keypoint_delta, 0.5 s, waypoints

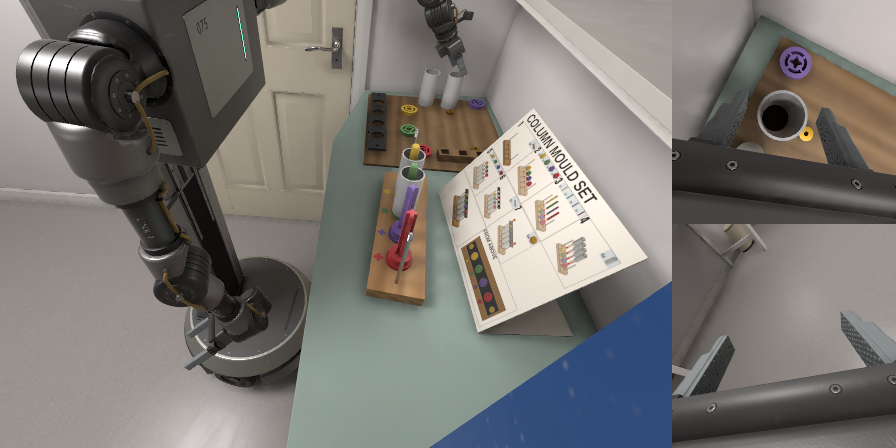R -374 900 347, -81 37 -46, -32 39 87, 110. L 446 473 1186, 57 82 9, 16 0 -99, 71. Base. Camera 1487, 2 74 67, 100 -2 0

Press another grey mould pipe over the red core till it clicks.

R500500500 L501501498 B500500500
